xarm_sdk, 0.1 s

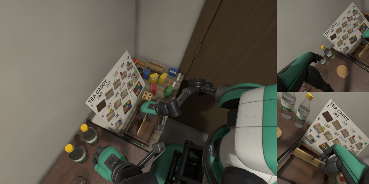R 429 -83 115, 5 -3 -100, 100 -6 5, 2, tips 15 38 124, 24 55 126, 6 56 126, -10 41 61, -22 40 55. L 429 205 310, 0 0 -100, -96 27 0, 96, tips 15 12 123, 21 -106 124, 4 -106 125, -13 -107 122, -28 -104 102. Base. Camera 346 254 848, 21 -53 -82, -90 -42 4
right.set_servo_cartesian([428.6, -82.8, 114.6, 177.0, 1.4, 86.6])
right.set_gripper_position(18)
right.move_thumb(15.1, 38.4, 124.3)
right.move_index(24.3, 54.6, 125.7)
right.move_middle(6.0, 56.3, 125.6)
right.move_ring(-10.3, 41.1, 60.6)
right.move_little(-21.9, 40.5, 55.1)
left.set_servo_cartesian([429.4, 205.2, 310.4, -180.0, 0.2, -105.7])
left.set_gripper_position(850)
left.move_thumb(15.1, 12.0, 123.1)
left.move_index(21.1, -105.7, 124.2)
left.move_middle(4.0, -106.2, 125.3)
left.move_ring(-12.5, -106.9, 121.5)
left.move_little(-28.1, -104.4, 102.2)
base.move(0.0, 0.0, 0.0)

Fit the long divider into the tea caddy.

right.set_servo_cartesian([424.6, -77.1, 100.3, 176.6, 1.1, 89.1])
right.set_gripper_position(0)
right.move_thumb(15.1, 43.2, 122.9)
right.move_index(23.7, 52.2, 125.0)
right.move_middle(5.9, 54.7, 124.9)
right.move_ring(-10.4, 41.3, 60.5)
right.move_little(-21.5, 40.5, 55.0)
left.set_servo_cartesian([429.1, 204.5, 311.0, -180.0, 0.2, -105.7])
base.move(0.0, 0.1, 0.0)
